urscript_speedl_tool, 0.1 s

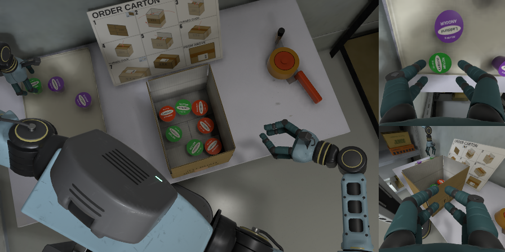R 215 959 230, -81 41 41, 45 0 89, 10, tips 19 -13 132, 19 13 131, -19 13 131, -19 -13 131. L -560 1163 469, 0 100 -1, 28 -1 -96, 58, tips 19 37 131, 19 -37 131, -19 -37 131, -19 37 131. Base. Camera 1250, 0 97 26, 100 0 0

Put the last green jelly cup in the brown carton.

speedl(in_tool([0.000, 0.000, 0.000, 0.00, 0.00, 0.00]), a=5) # right
rq_move(233) # right
set_thumb([0.000, 0.000, 0.000]) # right
set_index([0.000, 0.000, 0.000]) # right
set_middle([0.000, 0.000, 0.000]) # right
set_ring([0.000, 0.000, 0.000]) # right
speedl(in_tool([-0.005, -0.001, 0.022, 0.00, 0.00, 0.00]), a=5) # left
rq_move(123) # left
set_thumb([0.000, 0.000, 0.000]) # left
set_index([0.000, 0.000, 0.000]) # left
set_middle([0.000, 0.000, 0.000]) # left
set_ring([0.000, 0.000, 0.000]) # left
set_base([0.000, 0.000, 0.00])
